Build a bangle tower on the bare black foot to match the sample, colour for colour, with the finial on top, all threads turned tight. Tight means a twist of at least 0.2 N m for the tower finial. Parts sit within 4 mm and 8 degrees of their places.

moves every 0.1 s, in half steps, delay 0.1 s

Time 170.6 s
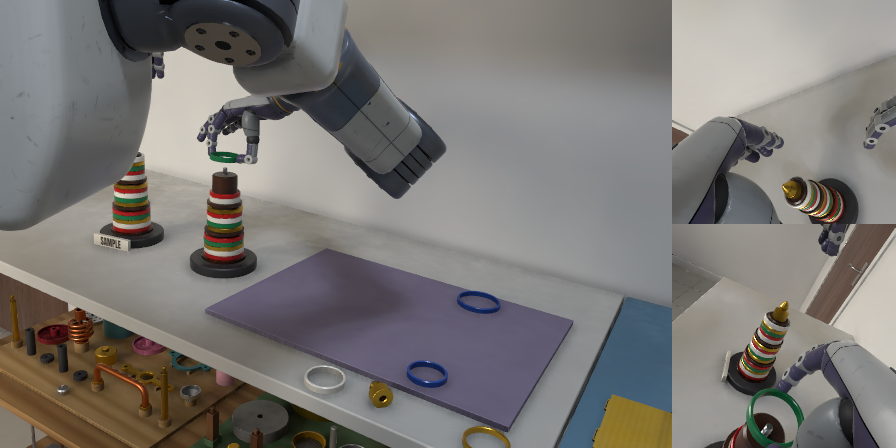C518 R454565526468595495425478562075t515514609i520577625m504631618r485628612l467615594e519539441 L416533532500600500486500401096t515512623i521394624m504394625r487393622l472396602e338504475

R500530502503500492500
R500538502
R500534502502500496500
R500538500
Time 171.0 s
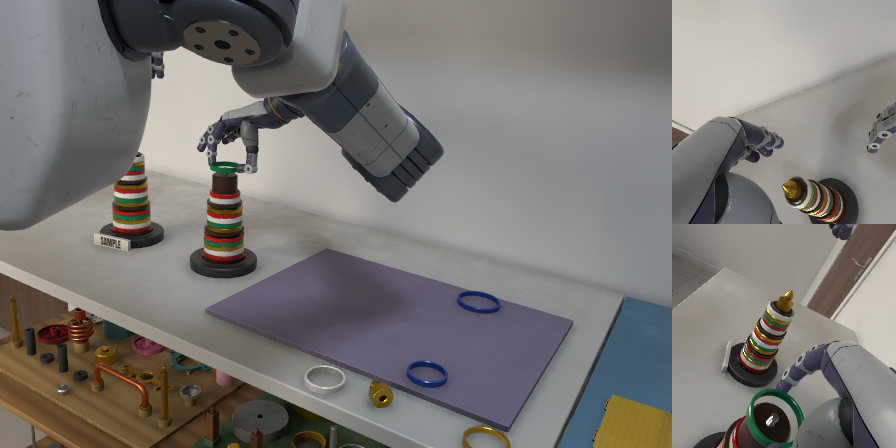C518 R454571527472596496424480562075t515514609i520577625m504631618r485628612l467615594e518541441 L416533532500600500486500401096t515512623i521394624m504394625r487393622l472396602e338504475

R500542500
R500540500
R500530500
R500516500
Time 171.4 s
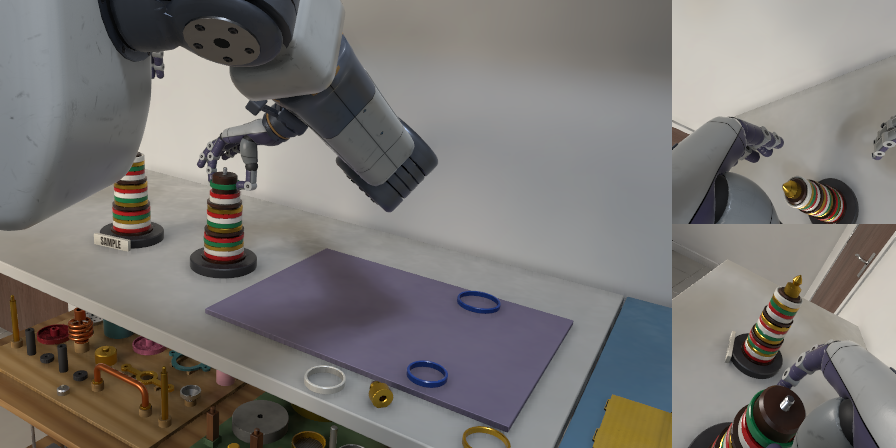C518 R454579527472596497424480562075t515514609i520577625m504631618r485628612l467615594e516544440 L416533532500600500486500401096t515512623i521394624m504394625r487393622l472396602e338504475

hold
hold
hold
Rt500501500i500509500
Rt500501500i499510500
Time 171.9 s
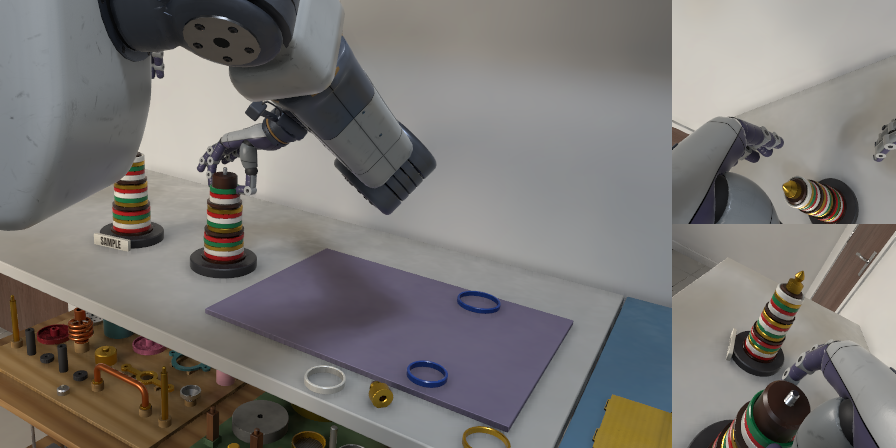C518 R454580527472596497424480562075t515514609i520577625m504631618r485628612l467615594e516544440 L416533532500600500486500401096t515512623i521394624m504394625r487393622l472396602e338504475

Rt500500501i499510500
Rt500499500i500505500
Ri501500500
Ri501498500
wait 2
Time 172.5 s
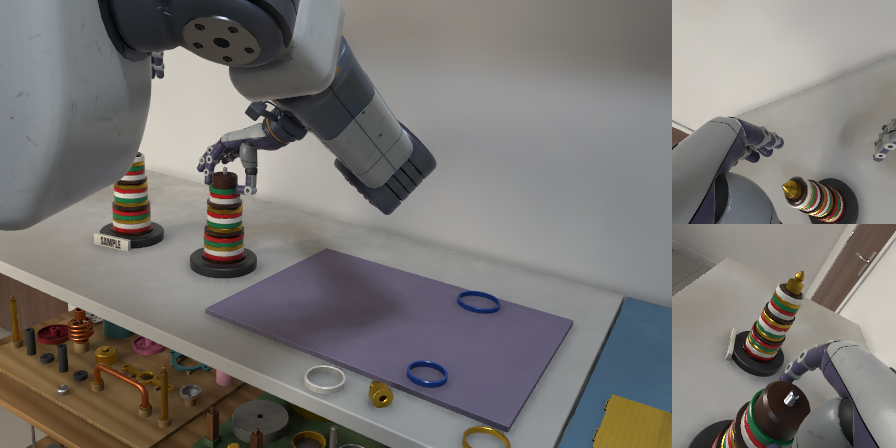C518 R454579527472596497424480562080t515513609i521586625m504631618r485628612l467615594e516544440 L416533532500600500486500401096t515512623i521394624m504394625r487393622l472396602e338504475

hold
R514496519l500500499
R531490535
R551472535498498500500e502464522
R565458514498496500500l499503498
